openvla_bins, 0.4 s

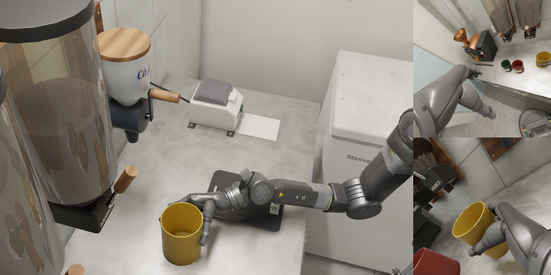R -58 227 1010, -51 74 -43, -85 -38 35, 96, tips 15 -11 123, 21 106 124, 4 105 125, -13 106 121, -28 99 105. L 338 1 476, -4 72 69, 87 -32 38, 96, tips 15 12 123, 21 -106 124, 4 -106 125, -13 -107 122, -28 -104 102. Camera 947, 4 -72 -69

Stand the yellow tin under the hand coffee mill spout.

128 128 128 128 128 128 237 128 137 129 127 127 128 128 126 128 128 125 128 127 131 127 128 128 128 128 128 128 255 128 128 128 128 128 128 128 128 128 128 128 128 128 128 128
